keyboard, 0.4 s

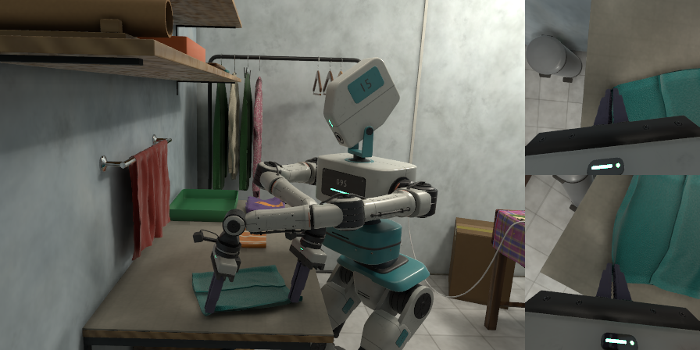R 109 601 1124, -25 97 -5, -39 -5 92, 5. L -132 599 1053, -26 97 1, -24 -7 97, 5. Base. Camera 1349, 1 20 98, 100 -3 0

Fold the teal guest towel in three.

R> a5 r17 w13 k1 L> a4 r19 w14 i1 j1 z2
